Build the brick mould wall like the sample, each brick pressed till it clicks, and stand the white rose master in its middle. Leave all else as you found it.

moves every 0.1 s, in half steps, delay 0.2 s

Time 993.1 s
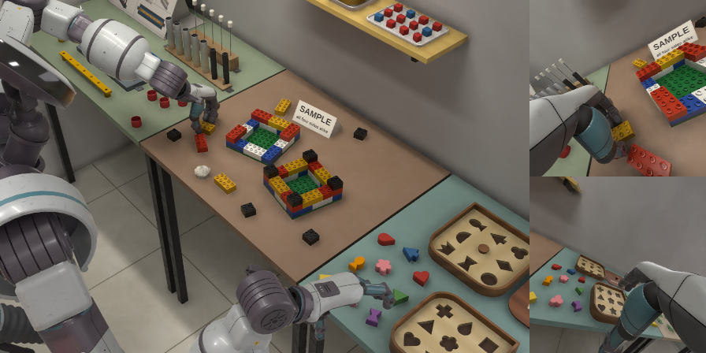C543 R546775444534593513587463533119t521486652i530630654m506630655e445825399 L458816647500600500450500413040t521472653i530412654m506412655e341722662

Lt500490500i500511500m500506499
Lt501497499i500501499m500501499
Lt502486495i499506496m501504497
Lt503476491i499513494m501508496
Lt502474491i499515495m501509496
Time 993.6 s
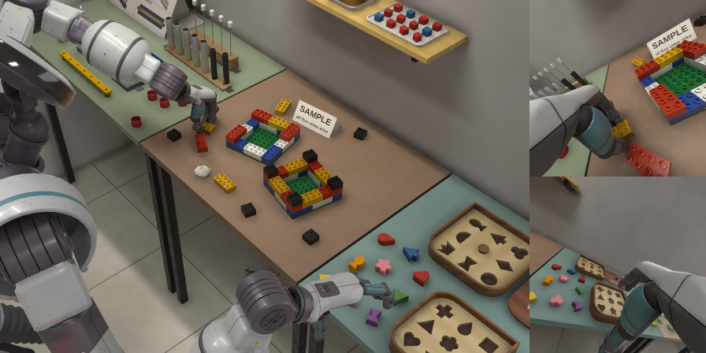C543 R546775444534593513587463533119t521486652i530630654m506630655e445825399 L458817647500600500449500414028t521467654i530419655m505419655e341722662

Lt502475492i500517495m500511496
L500490500
L500476500
L505454496
L513438487e503480500
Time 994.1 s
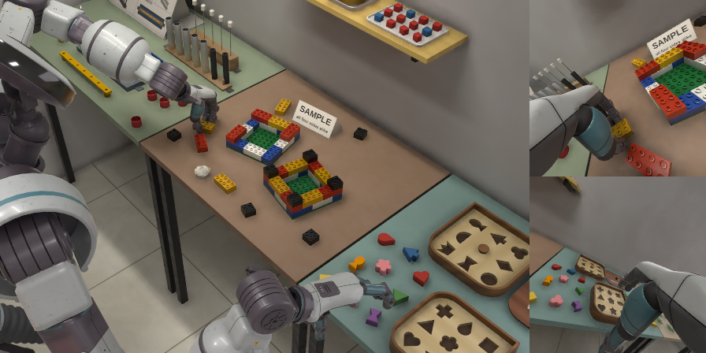C543 R546775444534593513587463533119t521486652i530630654m506630655e445825399 L458815647500600500449500414026t522465652i530419654m505419654e340722662

L540440467500502500500e537472499
L567454446500506500500e577470502
L586474434500508500500e604472498
L593486431500508500500e612478495
L592496429500508500500e619482487
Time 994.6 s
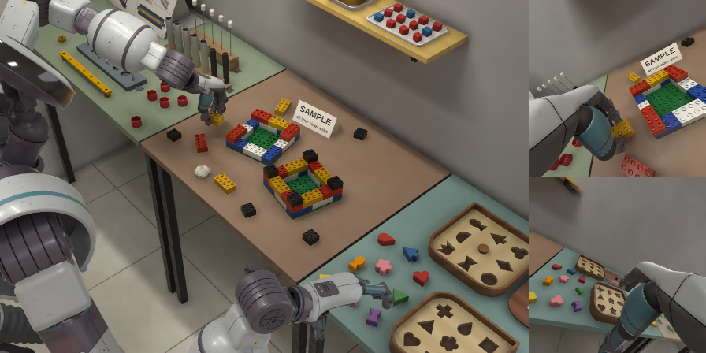C543 R546775444534593513587463533119t521486652i530630654m506630655e446825399 L470802637501600500446500416026t522465652i530419654m505419654e353715662

L586502431500508500500e609486484
L570518444502506499500
L552530460502504499500
L529532478
L510526493499502498500
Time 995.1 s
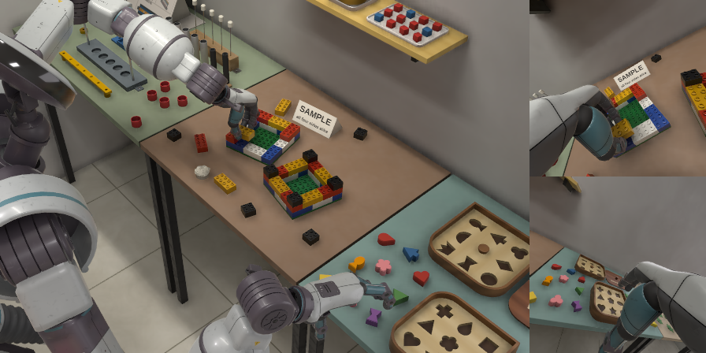C543 R546775444534593513587464533119t521486652i530630654m506630655e446825399 L491805621500600501441501419026t522465652i530419654m505419654e380714658

L500514500t501475492
hold
hold
hold
L495506504500502500500
